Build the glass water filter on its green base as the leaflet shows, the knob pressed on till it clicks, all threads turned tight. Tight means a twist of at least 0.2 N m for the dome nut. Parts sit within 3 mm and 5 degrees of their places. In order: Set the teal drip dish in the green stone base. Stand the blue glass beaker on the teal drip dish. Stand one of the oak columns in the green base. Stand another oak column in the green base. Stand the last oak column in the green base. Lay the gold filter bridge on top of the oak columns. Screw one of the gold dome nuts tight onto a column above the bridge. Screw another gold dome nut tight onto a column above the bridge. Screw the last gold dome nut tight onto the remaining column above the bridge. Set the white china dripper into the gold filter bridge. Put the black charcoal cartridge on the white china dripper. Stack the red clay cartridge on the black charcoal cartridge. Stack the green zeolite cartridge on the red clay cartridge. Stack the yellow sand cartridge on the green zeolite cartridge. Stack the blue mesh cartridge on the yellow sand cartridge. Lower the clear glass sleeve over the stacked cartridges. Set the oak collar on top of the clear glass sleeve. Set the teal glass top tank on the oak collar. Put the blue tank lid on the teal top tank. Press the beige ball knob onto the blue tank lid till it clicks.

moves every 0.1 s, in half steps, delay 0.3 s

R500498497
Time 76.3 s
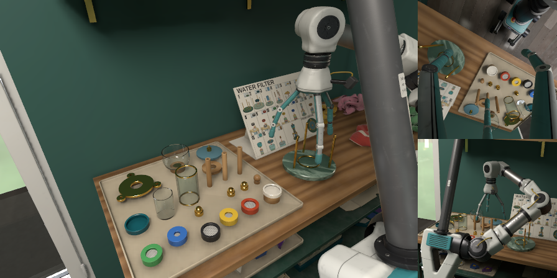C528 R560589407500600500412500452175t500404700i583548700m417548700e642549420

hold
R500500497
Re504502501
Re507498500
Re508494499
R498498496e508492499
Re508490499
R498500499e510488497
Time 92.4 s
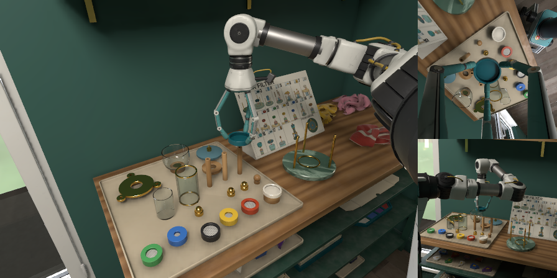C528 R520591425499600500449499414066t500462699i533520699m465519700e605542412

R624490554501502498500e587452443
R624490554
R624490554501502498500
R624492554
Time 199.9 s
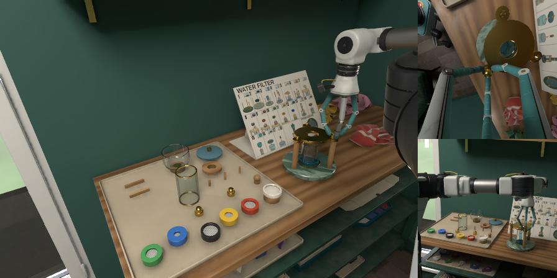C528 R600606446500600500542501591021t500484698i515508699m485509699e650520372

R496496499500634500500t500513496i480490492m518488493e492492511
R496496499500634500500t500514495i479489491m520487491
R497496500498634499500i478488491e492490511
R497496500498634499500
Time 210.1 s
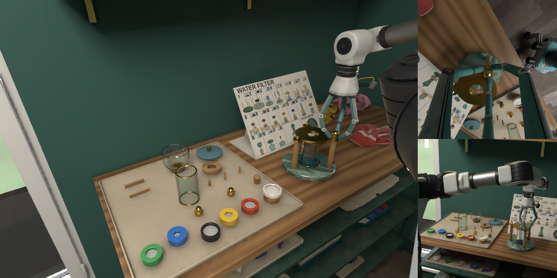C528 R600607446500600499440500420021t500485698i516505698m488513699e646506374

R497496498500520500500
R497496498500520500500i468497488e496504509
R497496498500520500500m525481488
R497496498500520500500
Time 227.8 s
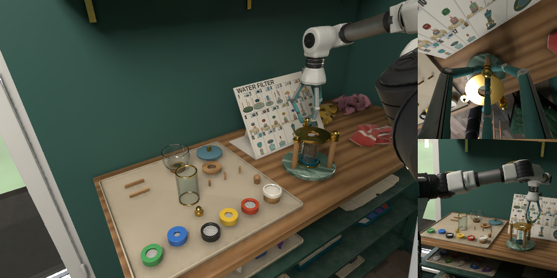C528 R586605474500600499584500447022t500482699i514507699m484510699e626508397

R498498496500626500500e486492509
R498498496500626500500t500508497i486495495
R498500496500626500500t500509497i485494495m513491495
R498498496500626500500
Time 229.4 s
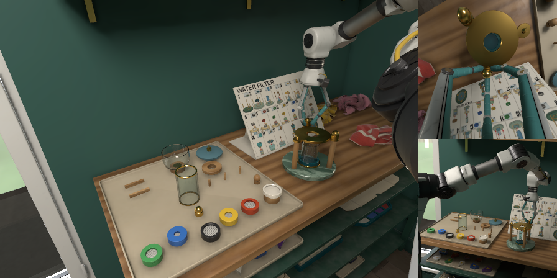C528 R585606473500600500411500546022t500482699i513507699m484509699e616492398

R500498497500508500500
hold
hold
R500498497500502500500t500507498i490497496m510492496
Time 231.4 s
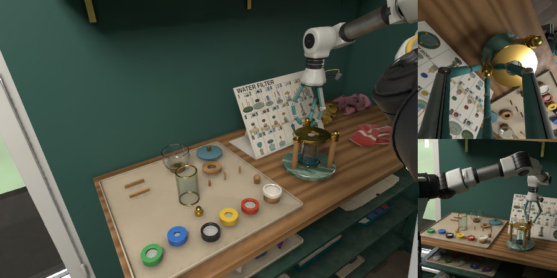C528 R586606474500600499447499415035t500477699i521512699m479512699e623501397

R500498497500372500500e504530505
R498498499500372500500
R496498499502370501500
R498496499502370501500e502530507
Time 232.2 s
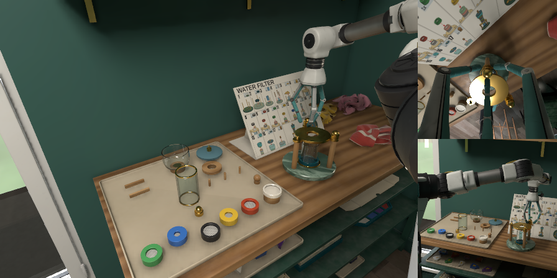C528 R586606474500600500585500448035t500476699i521512699m479512699e626508397

R498498496500370500500
R498496496500370500500
R497496498500370500500
R497496498500372500500e498524506
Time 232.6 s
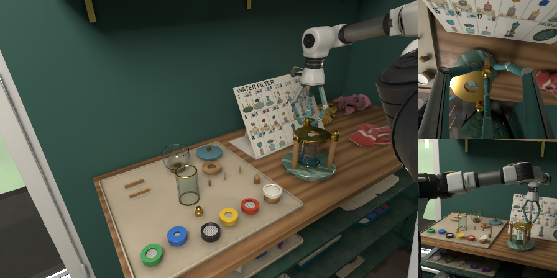C528 R586606474500600500597500524035t500476699i521512699m479512699e627511397

R498496496499374502500t500501500i498499500m502499500
R499498494499388502500t500503500i496498500m504498500
R498498496500408500500
R498498496500440500500t500503500i496498500m504498500
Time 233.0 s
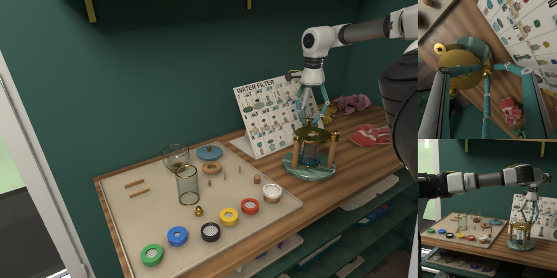C528 R585606474500600500552500585035t500476699i521512699m479512699e628514397

R500496497500474500500t500503500
R498496499500518500500t500499501i499499500m501500500
R498498499500556500500t500508498i488493496m513493496e491506508
R498498499500592500500t500518494i476486490m525486490
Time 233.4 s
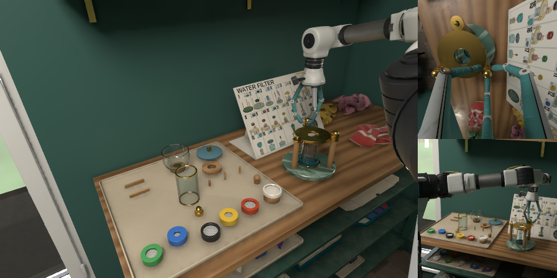C528 R585606474500600500503500600027t500480699i516509699m482510699e629515396

R500498497500616500500t500523491i471483486m531482486
R500496497500628500500t500516494i477489490m523485490e488496509
R500496497501632498500t500514495i479491491m520486491
R498496499500634500500t500512496i480492492m518486492
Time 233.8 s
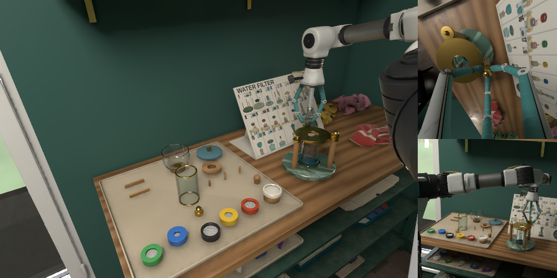C528 R585606474500600499538501592021t500483698i514507699m485510699e629515396

R500496497500634500500i481492492m518487492e488494509
R500496497500634500500t500511496m518487492
R500498497500634500500t500512496
R500496497501634498500i480491492m519486491e487490508
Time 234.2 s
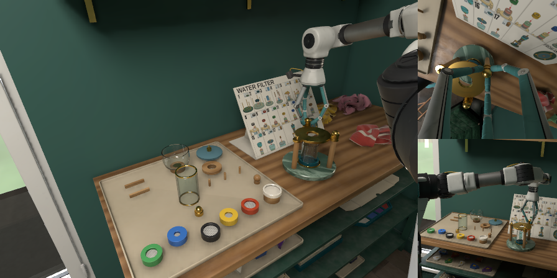C528 R585606474500600500589500546021t500483698i514507699m485510699e628512397

R500496497501634498500t500514495i479490491m521486490
R500496497500634500500t500515495i478490491m522485490
R500496497500634500500t500517494i474488489m525483488e487492508
R500496497500634500500t500518493i473487488m526482487
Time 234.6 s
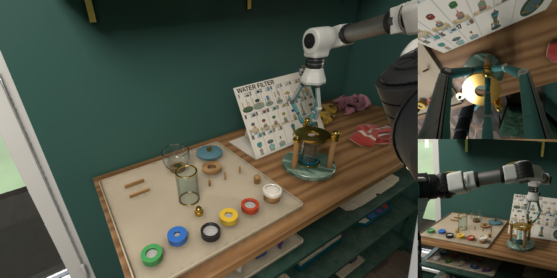C528 R586606474500600500591500458021t500483698i514507698m485509699e627510397

R499496494501632498500t500519493i472486487m528481486
R499496494501632498500t500522492i469485485m531480484e486490509
R498496496500634500500i467484484m532479483
R498496496500634500500t500523491
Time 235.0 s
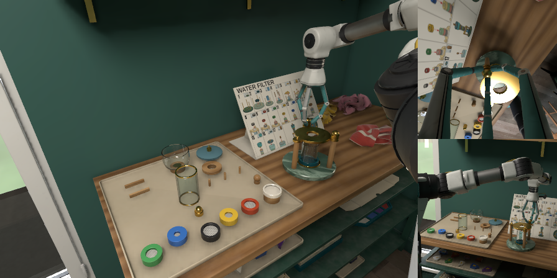C528 R586606474500600499532499405020t500483698i513507698m485509699e626506397

R498496496500634500500
R498496496501634498500t500522492
R498496496500634500500e480488510
R498496496500634500500
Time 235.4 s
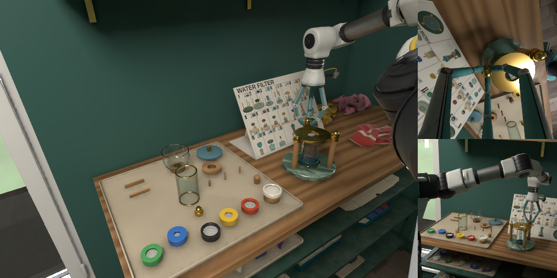C528 R586606474500600500453500412020t500483697i513507698m486509699e624503397

R498496496500634500500
R498496496500632500500e476486512
R498496496500632500500
R498496496500634500500
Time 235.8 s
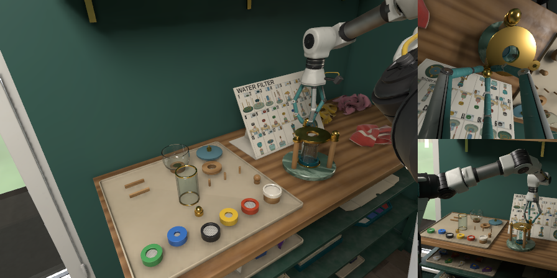C528 R586606474500600500404500473020t500483698i513507698m485509699e621498397

R497496498498632499500e469488515
R497496498498616499500
R500496497500594500500
R500496497500558500500
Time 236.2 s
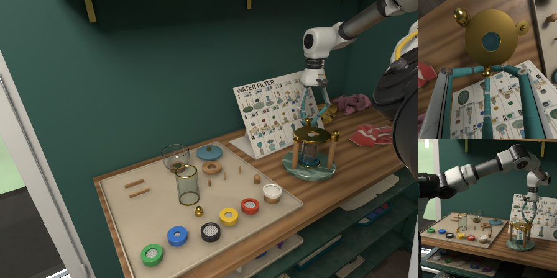C528 R585606474500600500414500551020t500483698i513507698m485509699e617493398

R500496497500528500500
hold
hold
hold
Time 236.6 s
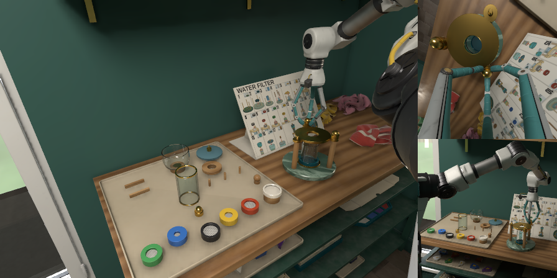C528 R585606474500600500451500587020t500483698i513507698m485509699e613489398

R498496496500502500500t500511496i483492493m517489493
R498496496500500500500t500499500i500500501m500500501
R499496494500476500500i501500500m499500500
R501496496500446500500t500499500i501501500m499501500
R501498496500412500500t500499500i502501499m499501499e518536506
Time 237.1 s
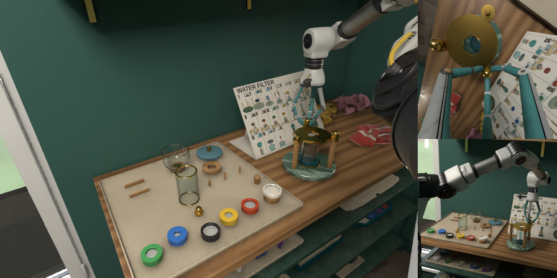C528 R585606474500600499453500588021t500483698i513507698m485509699e613489398

R502498497500388500500t500498500
R501498496500374500500
R501498498500368500500
R500498497500366500500t500501500e522544504
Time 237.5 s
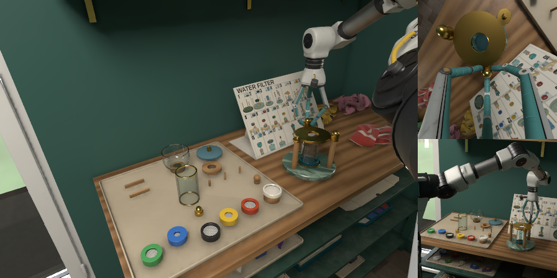C528 R585606474500600499425500566026t500481698i515509698m482510699e615491398

R501498498502366501500i501501500m499500500
R501496498502366501500t500499501i503502501m498501501
R501496498500366500500t500498501i503502501
R500496497500366500500t500498501i503502501
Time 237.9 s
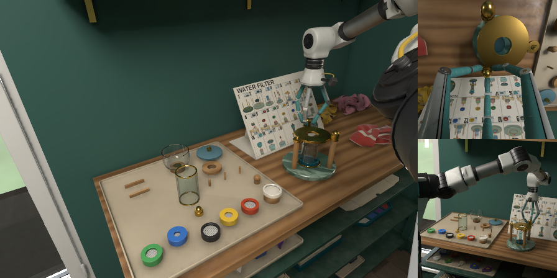C528 R585606473500600499400500492027t500480698i516509698m482511699e619496397

R498498499500366500500t500498501e508538509
R501498498500366500500
R501498498500366500500
R501498498500368500500t500499500
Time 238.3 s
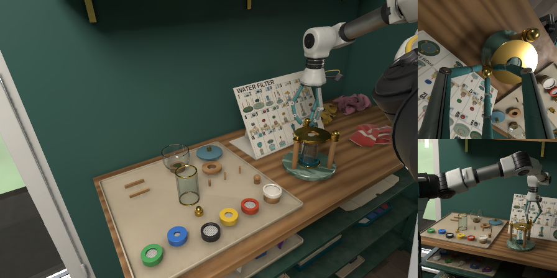C528 R586606474500600500437500422032t500478699i519511699m480511700e623500397

R498496499502368501500e505534506
R498496499502366501500
R498496499502366501500
R498498499500366500500
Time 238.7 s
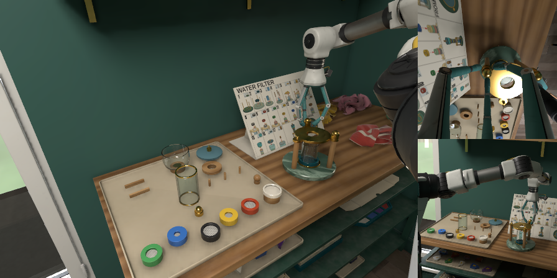C528 R586606474500600499513499401034t500477700i520511699m480511700e625505397

R498498499500366500500e498528509
R497498498500366500500
R497496498500366500500
R497496498500366500500e500528507
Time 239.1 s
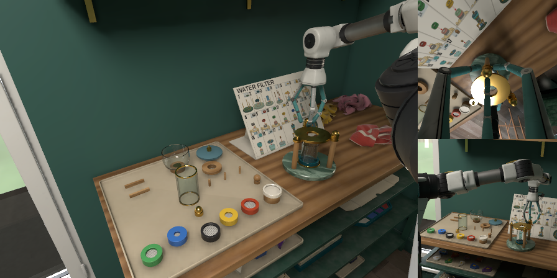C528 R586606474500600500581500442034t500476700i520511699m480511700e626508397

R497496498502368501500
R498498496500368500500
R498498496500366500500
R497498498500366500500e497526508
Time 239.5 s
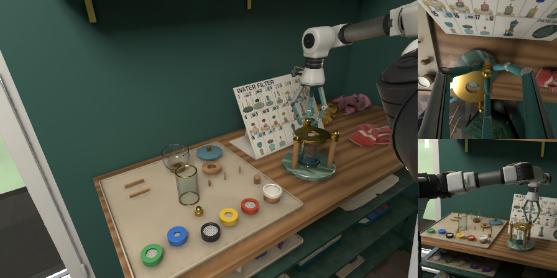C528 R585606474500600500598500519034t500476700i520511699m480511700e627511397

R497498498500370500500t500503500i498499500m503499500
R500498497500384500500t500505500i496498500m505497500
R499498494500406500500t500505500
R498496496500438500500t500501500i499499500m502499500
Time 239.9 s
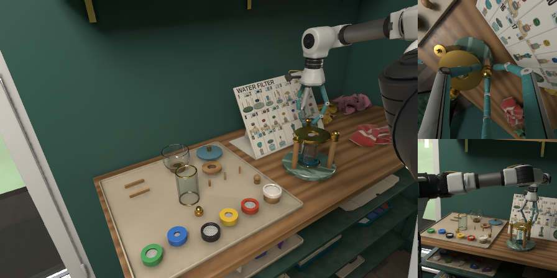C528 R585606474500600500554500584034t500476700i520511699m480511700e628514397

R498496496500472500500t500508497i491494497m511494496
R498498499500516500500t500513495i484491494m518490493
R498498499500556500500t500509497i489494496m514493495
R498496499500592500500t500510497i488494496m515491494e488500509
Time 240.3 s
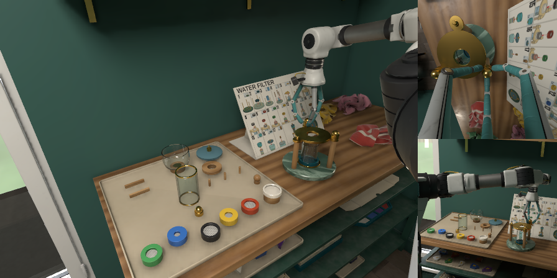C528 R585606474500600500504500600026t500481700i516509699m483509700e629516396

R498496499500616500500t500513496i484492494m518489492
R498496499500628500500t500514495i482491493m520487491e487498510
R498496499500632500500
R498496499500634500500e488496509
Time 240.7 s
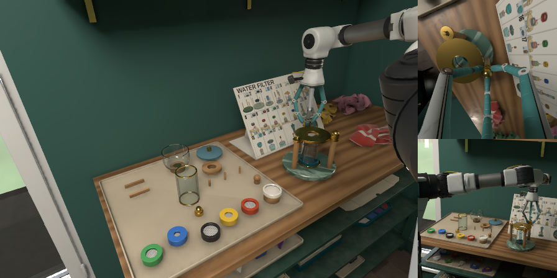C528 R585606474500600500539500592022t500483698i514508698m485509699e629515396

R501496498500634500500t500515495i480490492m522486491
R501496498501634498500t500514495i481490492m521486491
R501496498501634498500e488494509
R500496497501634498500i481491492
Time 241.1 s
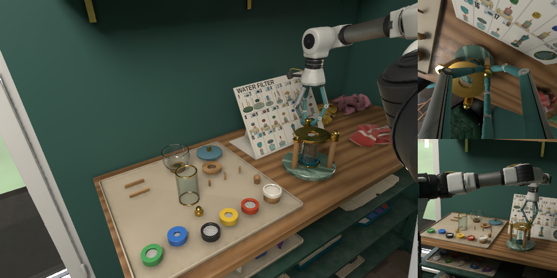C528 R585606474500600499593500536021t500484698i514508698m485509699e628513397

R500496497500634500500
R501496496500634500500
R501496496500634500500t500515495i480490491m522486490e486490509
R501496496500634500500
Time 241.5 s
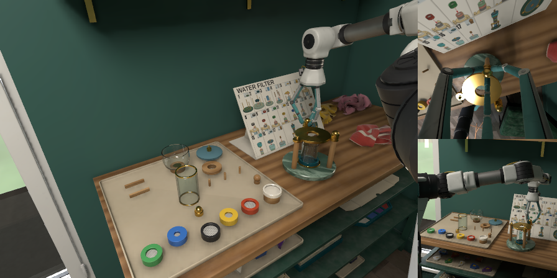C528 R586606474500600500590500457021t500484698i514508698m485509699e627510397

R501496496500634500500
R501496496501634498500e486492509
R499496494501634498500t500516495i479489492m523485490
R499496494500632500500
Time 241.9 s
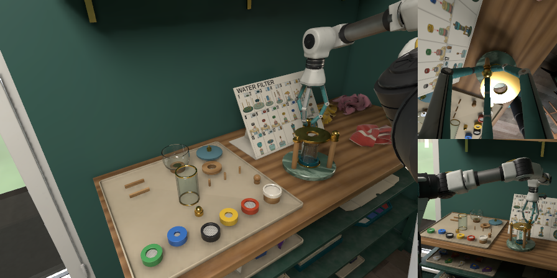C528 R586606474500600499531500405021t500484698i514508698m485509699e626507397

R499496494500634500500
R498496496500634500500
R498496496500634500500e479488512
R498496496500634500500t500515495i479490491m522486490
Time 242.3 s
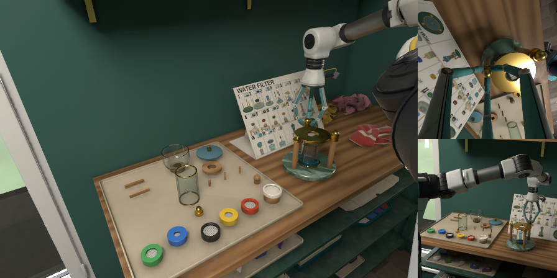C528 R586606474500600500453500412021t500483698i514508698m485509699e624503397

R498496496500634500500
R498496496500634500500i480491492m521486491e475488514
R497496498500632500500
R497496498500632500500
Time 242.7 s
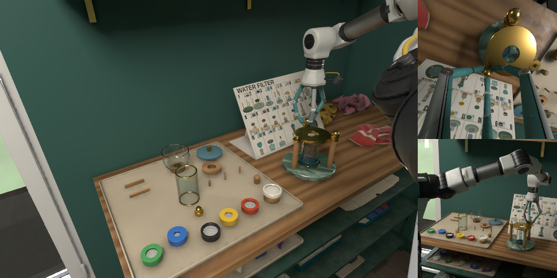C528 R586606474500600500403500474021t500483698i514508698m485509699e621498397

R497498498500630500500e472488514
R497496498500616500500
R497496498500594500500
R500496497500560500500t500516494i479489491m524486489
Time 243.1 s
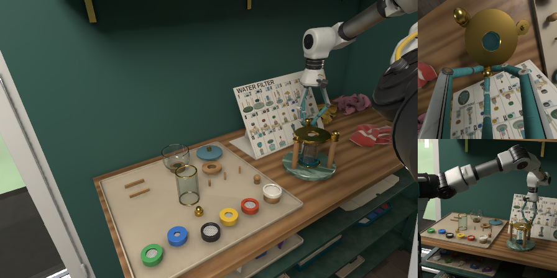C528 R585606474500600500414500552021t500483698i514508698m484508699e617494398

Rt500515495i481490492m522487490
hold
Ri480490492m523486490
hold
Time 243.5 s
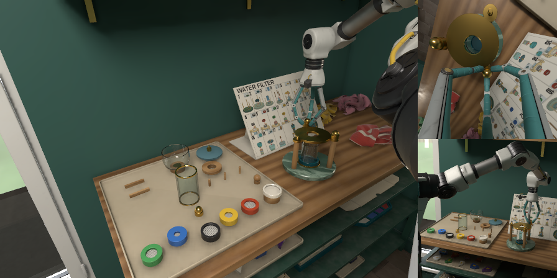C528 R585606474500600500452500587021t500483698i513508698m484508699e614490398

Rt500512496i484492494m518489493
R498496496500502500500t500504499i495497498m506496498
R498496496500500500500t500499500i501500500m499500500
R498496496500476500500t500499500i501501500m499501500
R500498497500446500500t500498500i502501500m499501500
R500498497500412500500t500498500i502501500m499501500e518538506
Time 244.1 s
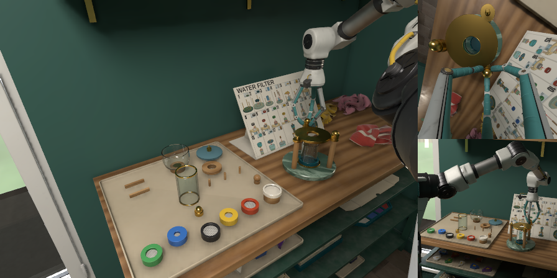C528 R585606474500600500453500588022t500483698i514508698m484509699e614490398

R501498496500388500500i502501500
R501498496500374500500
R502496497500368500500i502501500m499501500
R501496498500368500500t500498501i502501501e518540506
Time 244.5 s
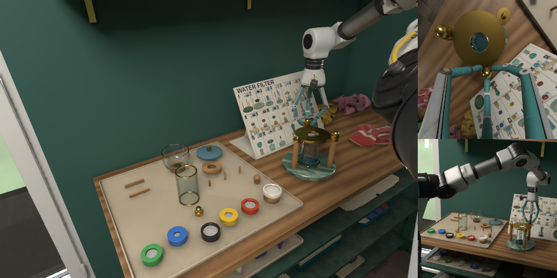C528 R585606474500600500425500566028t500480698i516509698m481510699e615491398

R501498498500368500500i503502501m498501500
R501498498500366500500t500497501m499501500
R501498498500366500500
R500496497500366500500e511536506
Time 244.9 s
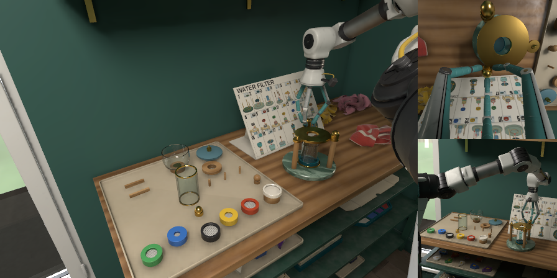C528 R586606474500600500400500493031t500479699i518511699m480511699e620496397

R500498497500368500500
R500498497500368500500
R500498500500368500500e507538508
R500496500500366500500
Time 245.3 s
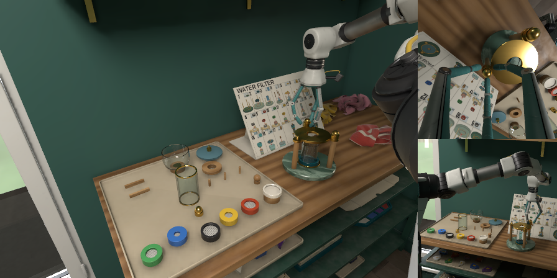C528 R586606474500600500436500423034t500476699i520512699m480511699e623501397

R500496500502366501500
R498498499500366500500
R498498499500368500500
R497498498500368500500e501532508
